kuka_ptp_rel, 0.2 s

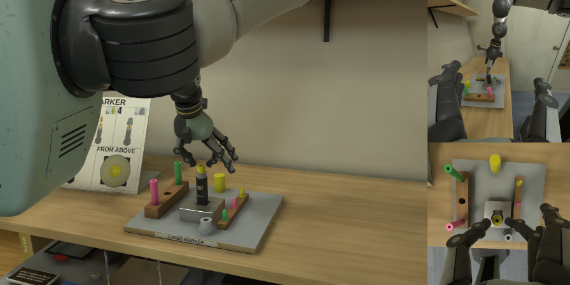R joints 109 33 -119 115 -66 -15 -99, 551 -168 168, 36 -5 -93, -4 -100 4, 24, tips 0 -23 144, 23 79 145, 0 18 146, -23 79 145. L joints 31 53 -22 98 -66 48 119, 494 150 310, -6 -100 -7, -99 7 -13, 126, tips 0 76 145, 23 -74 147, 0 -74 147, -23 -74 147. Torso joints 823. Camera -404 -415 519, 93 21 -29, 21 -98 -3

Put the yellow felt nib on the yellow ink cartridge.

R: PTP_REL {A1 0.81, A2 1.65, A3 0.06, A4 -2.42, A5 0.41, A6 1.80, A7 -4.16}
R: GRIP(27.9)
R: SET_index({index_x 0.0, index_y 10.2, index_z -6.0})
R: SET_middle({middle_x 0.0, middle_y 1.4, middle_z 0.0})
R: SET_ring({ring_x 0.0, ring_y 10.2, ring_z -6.0})
L: PTP_REL {A1 0.08, A2 -0.04, A3 -0.05, A4 -0.06, A5 -0.02, A6 -0.02, A7 0.01}
